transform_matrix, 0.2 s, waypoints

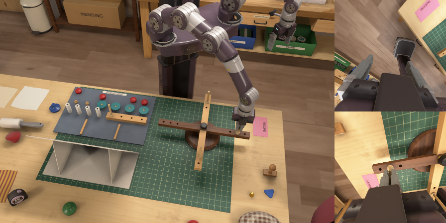R 536 -10 125, -1 0 -100, -58 -82 1, 9. L 285 346 313, 0 0 -100, 0 -100 0, 94. Base. Camera 1168 -665 1311, -57 25 -78, 42 91 -1
right matrix: 0.815 -0.579 -0.008 0.536 -0.579 -0.815 -0.002 -0.010 -0.005 0.006 -1.000 0.125; gripper: 0.009
left matrix: 1.000 0.000 -0.002 0.285 0.000 -1.000 -0.001 0.346 -0.002 0.001 -1.000 0.313; gripper: 0.094
base: 0.000 0.000 0.000

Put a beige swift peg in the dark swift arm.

right matrix: 0.816 -0.579 -0.008 0.536 -0.579 -0.816 -0.002 -0.010 -0.005 0.006 -1.000 0.125; gripper: 0.028
left matrix: 1.000 0.000 -0.001 0.285 0.000 -1.000 0.000 0.346 -0.001 0.000 -1.000 0.313
